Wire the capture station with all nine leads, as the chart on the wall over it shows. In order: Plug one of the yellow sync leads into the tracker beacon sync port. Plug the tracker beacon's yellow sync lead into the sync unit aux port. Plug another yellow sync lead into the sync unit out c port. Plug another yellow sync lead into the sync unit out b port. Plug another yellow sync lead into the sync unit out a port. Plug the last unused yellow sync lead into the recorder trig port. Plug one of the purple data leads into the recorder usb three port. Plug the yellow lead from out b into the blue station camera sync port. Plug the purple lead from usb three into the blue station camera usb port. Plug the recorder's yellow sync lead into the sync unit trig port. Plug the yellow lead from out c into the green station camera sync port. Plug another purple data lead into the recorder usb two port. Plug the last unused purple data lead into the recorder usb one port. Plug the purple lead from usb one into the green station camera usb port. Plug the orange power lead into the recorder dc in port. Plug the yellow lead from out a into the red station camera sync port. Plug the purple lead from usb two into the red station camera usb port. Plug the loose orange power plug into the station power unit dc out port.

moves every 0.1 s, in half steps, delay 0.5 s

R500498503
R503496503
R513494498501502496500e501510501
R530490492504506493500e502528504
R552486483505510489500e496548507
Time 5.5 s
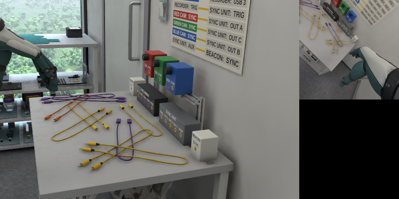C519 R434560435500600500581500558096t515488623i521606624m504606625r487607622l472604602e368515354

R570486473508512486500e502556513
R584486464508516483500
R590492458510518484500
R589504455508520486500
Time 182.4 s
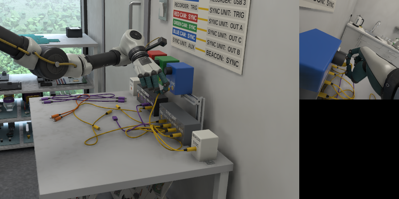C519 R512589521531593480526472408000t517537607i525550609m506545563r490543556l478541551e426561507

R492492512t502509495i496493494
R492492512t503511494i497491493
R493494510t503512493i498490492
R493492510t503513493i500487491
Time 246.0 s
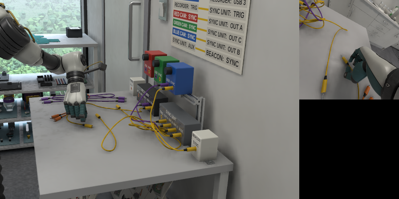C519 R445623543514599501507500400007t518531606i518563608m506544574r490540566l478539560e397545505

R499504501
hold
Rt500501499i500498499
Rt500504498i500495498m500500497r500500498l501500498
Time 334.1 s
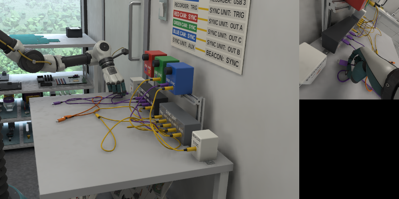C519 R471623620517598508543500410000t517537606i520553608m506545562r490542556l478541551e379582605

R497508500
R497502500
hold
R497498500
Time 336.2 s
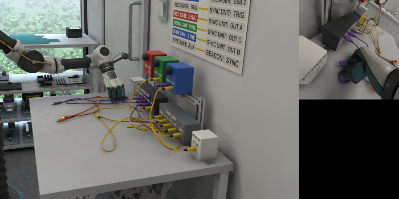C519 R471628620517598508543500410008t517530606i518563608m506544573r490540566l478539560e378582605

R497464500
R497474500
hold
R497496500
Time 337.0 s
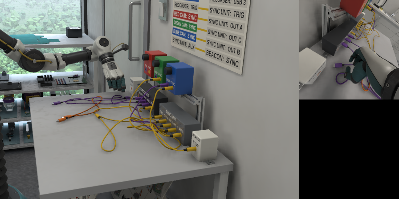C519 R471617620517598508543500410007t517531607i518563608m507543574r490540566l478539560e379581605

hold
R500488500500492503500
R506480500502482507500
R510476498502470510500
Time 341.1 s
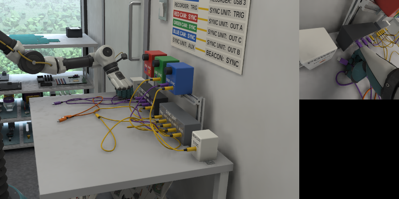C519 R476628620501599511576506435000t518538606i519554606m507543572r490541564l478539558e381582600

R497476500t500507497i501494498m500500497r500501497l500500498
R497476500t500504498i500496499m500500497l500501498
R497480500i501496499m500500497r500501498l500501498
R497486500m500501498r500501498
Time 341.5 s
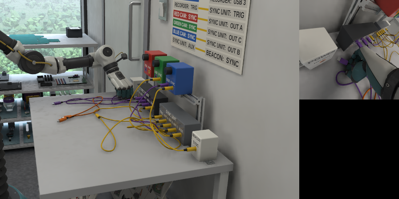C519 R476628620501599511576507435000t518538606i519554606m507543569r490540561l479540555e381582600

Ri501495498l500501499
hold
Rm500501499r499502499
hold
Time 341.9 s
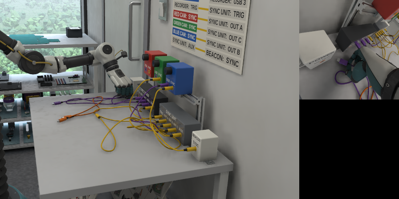C519 R475625620500599511576507435000t517538606i519554607m507543565r490541558l479540553e381582600

hold
R500480492500504497500t501506497i501494497
R505464480501508496500t501507497
R510450460500516494500
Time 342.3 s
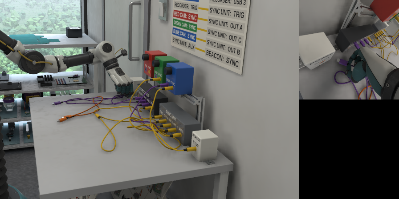C519 R475624620500599511576507435000t517538606i519554608m507545563r490542556l478542551e381582600

R510442440500522494500
R514432419498528493500
R515428403500532492500
R517424392500536492500
R517426389501536490500
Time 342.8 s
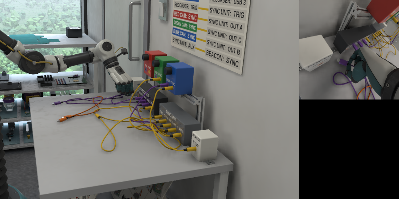C519 R476620618502599511573506432000t517538606i519554608m507545562r490543556l478542551e382582598

R519432388501534490500
R520438386503532491500
R523446386503530491500
R526454392504526493500
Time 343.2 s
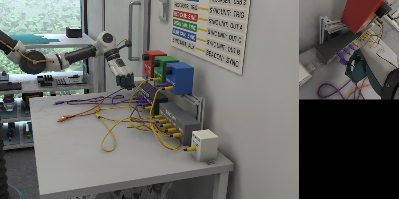C519 R480607601510599510559502419000t517538606i519554608m507545562r490543556l478542551e387580588

R529470414504520496500
R534484444503514497500
R535494481501506499500t501508496i501493496
R533496503
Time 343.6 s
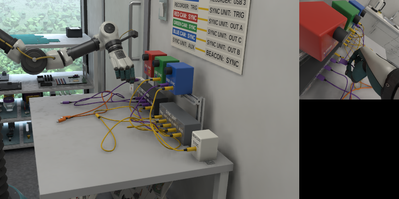C519 R484597581517598508541501409000t517538606i519554608m507545562r490543556l478542551e391576579

R520494511t501509495i502492495
Rt501507497i501494497
hold
hold
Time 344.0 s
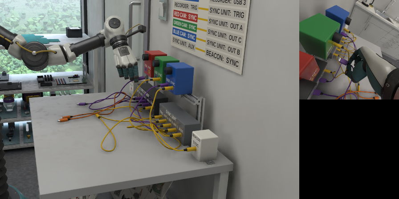C519 R491591563522597508527502404000t517538606i519554608m507545562r490543556l478542551e398568572

Rt501507496
R497496500499500499500
R497494500493498496500
R497490500486496492500
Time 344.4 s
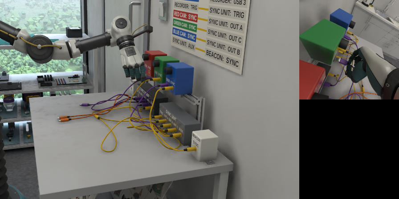C519 R495591564522597508527502404000t517538607i519554608m507545562r490543556l478542551e399565576

R500490503487496493500
R503492503493498496500
R503496503
hold
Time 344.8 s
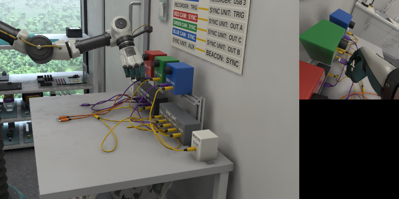C519 R495591564522597508527502404000t517538607i519554608m507545562r490543556l478542551e399565576

hold
hold
hold
R499494501497498500500
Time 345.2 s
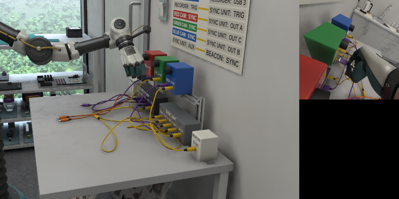C519 R496590564526597501529494404000t517538607i519554608m507545562r490543556l478542551e398566577

R501492501
R504492504
R504494504
R504496504
R503494503
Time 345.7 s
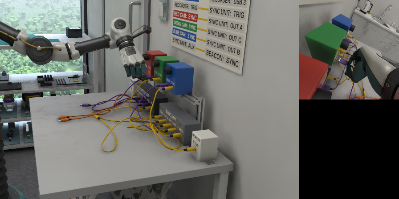C519 R496590564526597501529493405000t517538607i519554608m507545562r490543556l478542551e398566577

R502488504
R500484506t501508496i501493496
R502484507t502509495i502491495
Rt502510494i502490494
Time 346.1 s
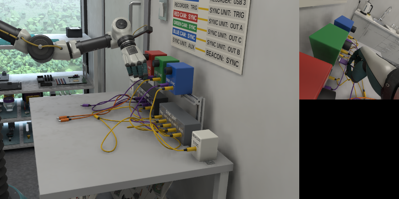C519 R498590565525597500530493405000t517538607i519554608m507545562r490543556l478542551e399564579

R500494506t502512493i502489493
Rt502513493i501488492
Rt503514492i501487491
R500496506
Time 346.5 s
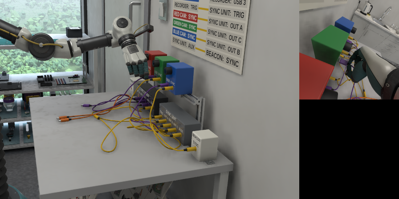C519 R498588565525597500529493405000t517538606i519554608m507545562r490543556l478542551e400563580

hold
Rt502510494i502489494
Rt502508496i502492496
Rt502506497i501493497
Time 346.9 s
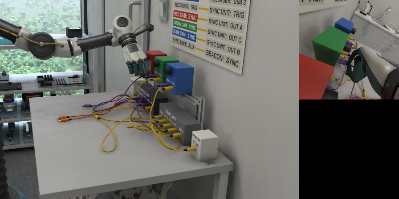C519 R499588565526597500529492405000t517539606i520554608m507545562r490543556l478542551e400562580

R502494504t502505498i500494497
Ri500495497
R502492504t502504498m500500501
Rr500499501
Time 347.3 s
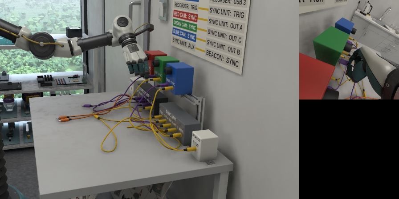C519 R499588566526597500529492405000t516539606i520554608m507545562r490543556l478542551e400562580

Ri500496498m500499502r500499502l501500501
Rt501503499m500499502l501499502
Rm500499502r500500502
Rm500500502
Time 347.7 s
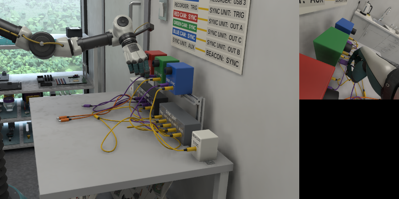C519 R499587566526597500529492405000t517539606i519555608m507545562r490543556l478542551e400562581

Rt502505497i501494497m500500502r500499502l500500501
R503502506t503513493i503487492m500500502l500500501
R506506508t505521486i505480485m500500501
R509502511t505525482i506477481m500500498r500501498l501500499
R510496512l500501498
R512492517m500500497
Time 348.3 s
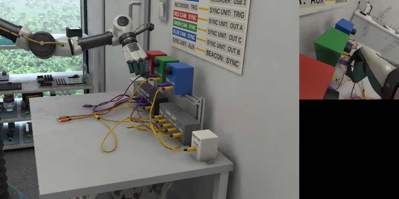C519 R499587566526597500529492405000t516538606i519555608m507544566r490542558l478541553e401561581

R513492518m500501498r500501498l500501498
R515492519
R513490518
R516490521
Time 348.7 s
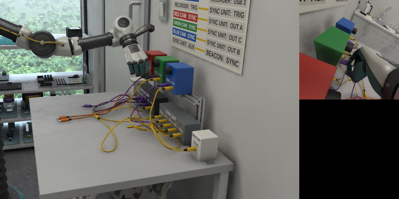C519 R499588566525597500529492405000t516540606i519554607m507544566r490542558l478541553e401560582

R519490521
hold
hold
R509494514
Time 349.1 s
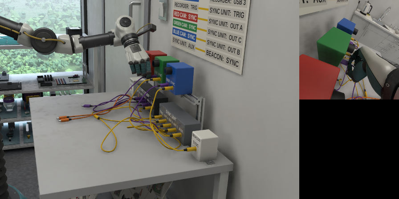C519 R500588566525597500528492404000t515541606i519555608m507545563r490543556l478542551e402557584

R504500504500500500500
Rt507524481i506475481
hold
hold
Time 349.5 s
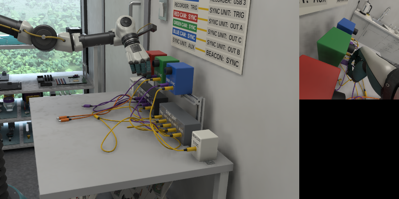C519 R500588566524597499528492404000t515541606i519555608m507545563r490543556l478542551e403556585

hold
Ri506476481
Rt506519485i505480485m500500501r500499501l501499501
R506500508t504506495i502492494m499499505r500499502l501498504
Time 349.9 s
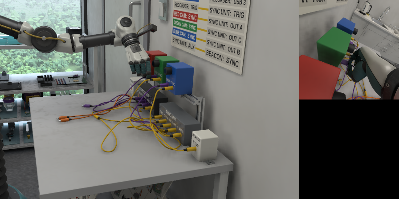C519 R500588566524597499527492404000t515541606i519554608m507545563r490543556l478542551e402557584

Rt503494499i500504499m499498508r500497506l500499505
Rt502492500i499507500m500499506r500498508l501498507
Rt501492501i498508501l500499505
Rt502493502i499507502m500500502r500501503l501499503
R500490506t503495503i499505502m500500502r500500502l500500501
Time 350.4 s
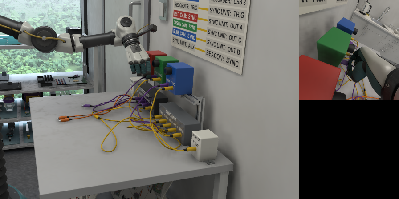C519 R500588566524597499527492404000t515541606i519554608m507545564r490542557l478541552e402557584

R494484500t501500501m500500502
R476474494m500500502
R459464488i500499500
R444464483t499501499i500497499
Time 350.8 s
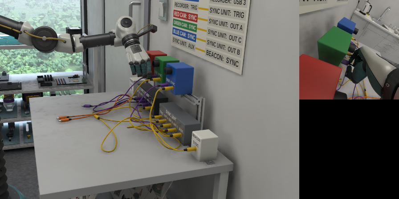C519 R501589567524597499528492404005t517532606i518561607m507543571r490540565l479539559e402557584

R437472482
R437478479
R439480480
R454484484i500499500
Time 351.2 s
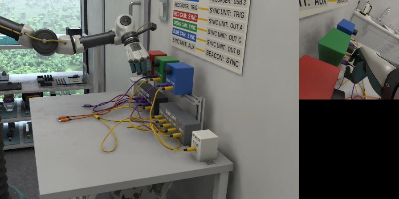C519 R498585566525597499528492404007t518532607i517565609m506543574r490540566l478539560e401561581

hold
hold
hold
hold
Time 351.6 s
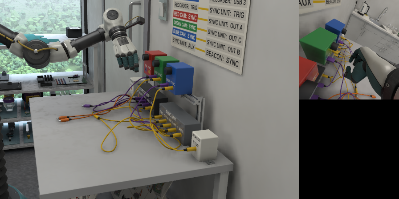C519 R486580562525597499528492404005t517532606i518562608m506543574r490540566l478539560e396570570

hold
hold
R494496497
hold
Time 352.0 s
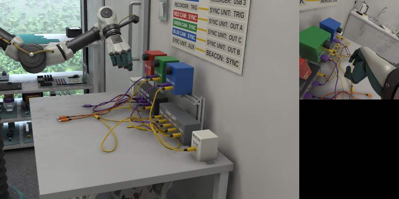C519 R484580561524597499528492404005t517532606i518562608m506543574r490540566l478539560e395571568

R497496497
hold
hold
hold
B500501496
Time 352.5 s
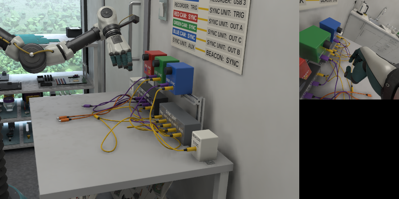C519 R483580561524597499528492404005t517532606i518562608m506543574r490540566l478539560e395572567

B500505483
B501510467
B502514456
B502514457
B501509472
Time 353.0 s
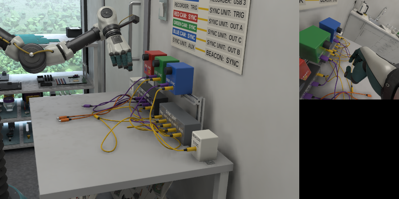C519 R484580560524597499528492404005t517532606i518562608m506543574r490540566l478539560e395571567

hold
hold
hold
hold
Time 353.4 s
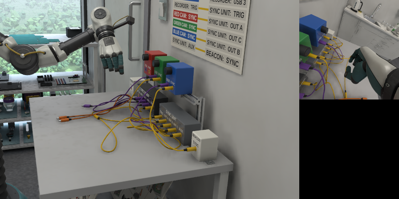C519 R475579545524597497517492402005t517532606i518562608m506543574r490540566l478539560e387571560

R493492504
hold
hold
hold
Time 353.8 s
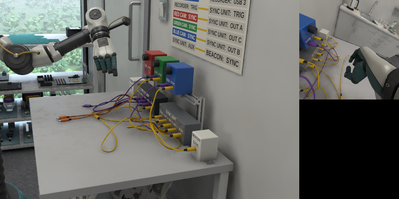C519 R474580542524597496516493402005t517532606i518562608m506543574r490540566l478539560e386571559

hold
hold
hold
R496500502
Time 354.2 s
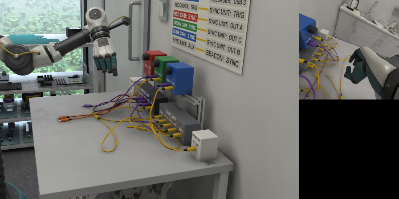C519 R473580542524597496516492402005t517532606i518562608m506543574r490540566l478539560e386571559

R496514502e501518499
R497530500e503534497
R497536500e504542496
R500518500e506528494
R497500500
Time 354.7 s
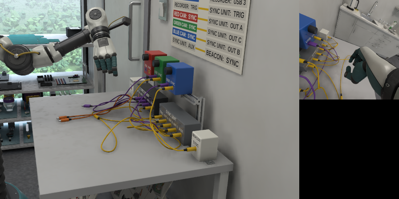C519 R473580542524597496516492402005t517532606i518562608m506543574r490540566l478539560e386572559

hold
hold
R496498502
hold
